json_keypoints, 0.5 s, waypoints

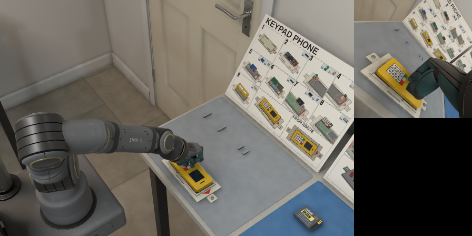R 393 -99 896, -1 0 -100, 100 -1 -1, 0, tips 18 37 67, 14 46 106, 5 37 62. Base. Camera -45 -696 1843, 39 58 -71, 81 -58 -3
{"arm": {"points": [394.4, -98.6, 1016.4, 383.4, -98.8, 896.5, 403.4, -99.0, 896.3], "thumb": [17.7, 37.0, 67.4], "index": [13.5, 45.8, 106.1], "middle": [4.8, 36.8, 62.2]}, "base": [0.0, 0.0, 0.000]}

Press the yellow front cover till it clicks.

{"arm": {"points": [395.3, -97.6, 1019.2, 383.4, -97.3, 899.4, 403.4, -97.4, 899.1], "thumb": [18.3, 38.3, 68.7], "index": [14.6, 41.0, 105.1], "middle": [4.8, 36.5, 62.8]}, "base": [0.2, -0.4, 0.001]}
